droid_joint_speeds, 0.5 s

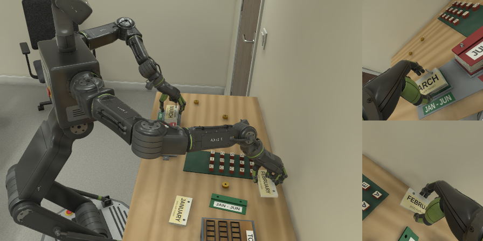R joints 96 79 -105 75 74 -48 32, 509 -611 92, 1 0 -100, 88 -48 1, 51, tips 15 12 124, 24 78 125, 7 79 125, -10 42 56, -22 42 51. L joints 95 20 -109 115 48 -61 79, 432 -32 61, 2 2 -100, -86 51 -1, 66, tips 15 -7 124, 24 -88 125, 6 -88 125, -10 -42 57, -22 -41 51. Torso joints 418. Base. Camera -155 -1224 880, 40 74 -55, 89 -45 3

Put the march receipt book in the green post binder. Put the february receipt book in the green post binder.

[0.12, 0.03, 0.07, 0.85, -0.44, -0.52, 0.83, 0.62, 0.002, 0.000, 0.000, 0.000, 0.000, 0.000, 0.000, 0.000, 0.000, 0.000, 0.000, 0.000, 0.000, 0.000, 0.000, 0.29, 0.49, 0.08, 0.34, 0.29, -0.15, -0.04, 0.24, 0.000, 0.000, 0.000, 0.000, 0.000, 0.000, 0.000, 0.000, 0.000, 0.000, 0.001, 0.010, 0.002, 0.003, 0.010, 0.003, 0.000, 0.000, 0.000]
